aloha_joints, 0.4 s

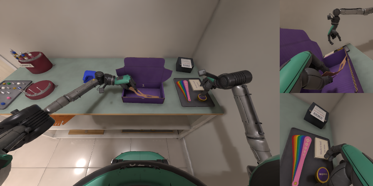R joints 7 33 7 119 17 -85 33, 480 -373 875, 3 1 -100, 90 -43 3, 67, tips 15 6 125, 23 88 125, 7 88 125, -10 40 67, -21 39 60. L joints 51 33 -58 67 -45 61 94, 513 31 840, -8 -63 -77, -14 77 -62, 0, tips 16 -40 125, 20 -52 126, 6 -45 63, -10 -43 56, -22 -42 51. Torso joints 257. Base. Head 0 46. Camera 127 -1 1303, 61 0 -79, 0 -100 0
[0.887, 0.573, -1.009, 1.169, -0.790, 1.060, 1.639, 0.00, 0.016, -0.040, 0.125, 0.020, -0.052, 0.126, 0.006, -0.045, 0.063, -0.010, -0.043, 0.056, -0.022, -0.042, 0.051, 0.126, 0.576, 0.121, 2.068, 0.291, -1.489, 0.573, 0.70, 0.015, 0.006, 0.125, 0.023, 0.088, 0.125, 0.007, 0.088, 0.125, -0.010, 0.040, 0.067, -0.021, 0.039, 0.060, 0.257, 0.000, 0.000, 0.000, 0.001, 0.802]

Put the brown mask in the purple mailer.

[0.891, 0.576, -1.013, 1.174, -0.795, 1.058, 1.647, 0.00, 0.017, -0.060, 0.118, 0.020, -0.033, 0.118, 0.006, -0.044, 0.063, -0.010, -0.043, 0.056, -0.021, -0.042, 0.050, 0.145, 0.553, 0.117, 2.016, 0.191, -1.527, 0.673, 0.70, 0.016, 0.006, 0.125, 0.023, 0.088, 0.125, 0.007, 0.088, 0.125, -0.010, 0.040, 0.066, -0.021, 0.039, 0.060, 0.257, 0.000, 0.000, 0.000, 0.001, 0.801]
